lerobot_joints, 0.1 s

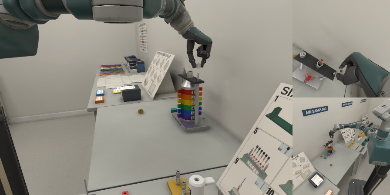R joints 76 71 -76 102 53 -72 62, 577 -371 274, 0 0 -100, 90 -45 0, 5, tips 15 33 124, 15 62 126, 7 44 66, -10 42 59, -22 40 54. Torso joints 751. Base. Camera -11 -833 388, 56 77 -31, 80 -60 -5
{"j1.pos": 75.5, "j2.pos": 70.6, "j3.pos": -75.7, "j4.pos": 101.8, "j5.pos": 53.2, "j6.pos": -72.1, "j7.pos": 61.8, "grip.pos": 6, "thumb_x.pos": 15.2, "thumb_y.pos": 32.7, "thumb_z.pos": 124.3, "index_x.pos": 15.3, "index_y.pos": 61.6, "index_z.pos": 125.5, "middle_x.pos": 6.8, "middle_y.pos": 44.3, "middle_z.pos": 66.4, "ring_x.pos": -9.9, "ring_y.pos": 41.6, "ring_z.pos": 59.0, "little_x.pos": -21.7, "little_y.pos": 40.5, "little_z.pos": 53.9, "t1.pos": 750.5, "forward.pos": 0.0, "left.pos": 0.0, "turn_left.pos": 0.0}

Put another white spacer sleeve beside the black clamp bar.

{"j1.pos": 75.0, "j2.pos": 70.5, "j3.pos": -75.8, "j4.pos": 101.9, "j5.pos": 52.7, "j6.pos": -71.6, "j7.pos": 62.3, "grip.pos": 0, "thumb_x.pos": 15.4, "thumb_y.pos": 37.3, "thumb_z.pos": 123.2, "index_x.pos": 15.8, "index_y.pos": 57.0, "index_z.pos": 124.4, "middle_x.pos": 6.8, "middle_y.pos": 44.4, "middle_z.pos": 66.6, "ring_x.pos": -10.5, "ring_y.pos": 41.7, "ring_z.pos": 58.9, "little_x.pos": -20.8, "little_y.pos": 40.3, "little_z.pos": 53.5, "t1.pos": 750.5, "forward.pos": -0.1, "left.pos": 0.0, "turn_left.pos": 0.0}
